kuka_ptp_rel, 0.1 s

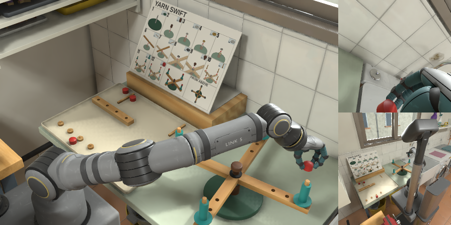R joints 74 61 73 54 -66 50 12, 542 -424 224, 10 -8 -99, 84 -53 13, 19, tips 12 23 104, 18 55 105, 3 54 105. Torso joints 579. Base. Camera -265 -717 991, 57 56 -61, 70 -72 0

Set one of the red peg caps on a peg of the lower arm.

PTP_REL {A1 -0.13, A2 0.03, A3 -0.29, A4 -0.18, A5 0.04, A6 -0.17, A7 0.00}
GRIP(4.2)
